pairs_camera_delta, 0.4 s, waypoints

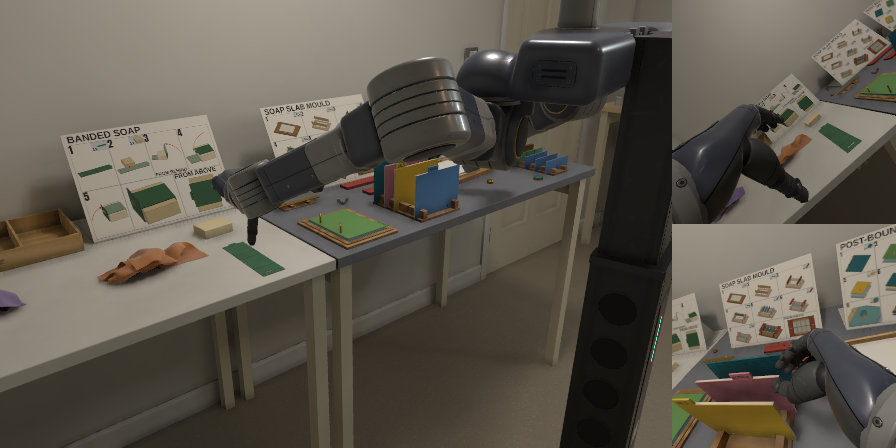R 288 -217 1696, -77 63 -5, -42 -46 78, 12, tips 15 33 124, 21 60 125, 4 61 125, -13 61 122, -28 63 109. L -168 -20 1016, -18 59 79, 30 79 -53, 96, tips 15 12 123, 21 -106 124, 4 -106 125, -13 -107 122, -28 -104 102. Base. Camera 583, -2 -93 -38

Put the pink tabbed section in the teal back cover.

R: position x=-19 y=+22 z=-8 rotation rx=+0.5 ry=-0.1 rz=+0.1 grip=+1 thumb thumb_x=+0 thumb_y=+0 thumb_z=+0 index index_x=+0 index_y=+0 index_z=+0 middle middle_x=+0 middle_y=-1 middle_z=+0 ring ring_x=+0 ring_y=+0 ring_z=+0 little little_x=+0 little_y=+0 little_z=+0 | L: position x=+0 y=+0 z=+0 | base forward=+0 left=+0 turn_left=+0.0
